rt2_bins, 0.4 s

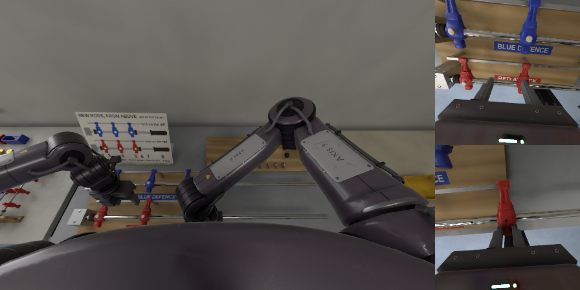R 192 41 83, -1 -1 -100, 1 -100 1, 19. L 257 332 143, -14 0 -99, 0 -100 0, 60. Base. Head 0 56. Camera 126 4 712, 56 0 -83, 0 -100 0

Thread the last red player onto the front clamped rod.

0 128 149 128 128 128 128 229 128 128 128 128 128 128 116 128 128 128 128 128
